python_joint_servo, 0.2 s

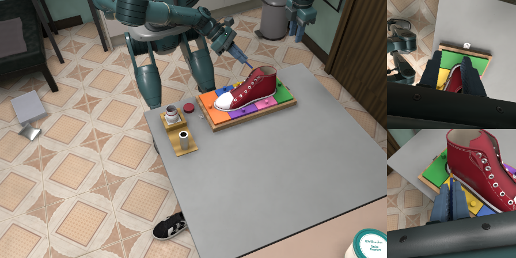R joints 109 -5 -114 117 -145 60 -79, 369 169 857, 59 53 -61, 72 -68 10, 6. L joints 108 72 -95 110 99 -100 -52, 402 351 922, -1 0 -100, 100 -1 -1, 30. Torso joints 269. Base. Camera 1222 -304 1647, -61 19 -77, 36 93 -6
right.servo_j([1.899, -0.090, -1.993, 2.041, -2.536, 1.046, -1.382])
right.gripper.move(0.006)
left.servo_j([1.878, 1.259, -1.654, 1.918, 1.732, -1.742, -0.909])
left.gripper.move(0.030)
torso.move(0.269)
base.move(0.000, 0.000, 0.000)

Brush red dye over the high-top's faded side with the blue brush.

right.servo_j([1.907, -0.061, -2.005, 2.083, -2.546, 1.072, -1.369])
right.gripper.move(0.000)
left.servo_j([1.878, 1.258, -1.654, 1.917, 1.732, -1.742, -0.909])
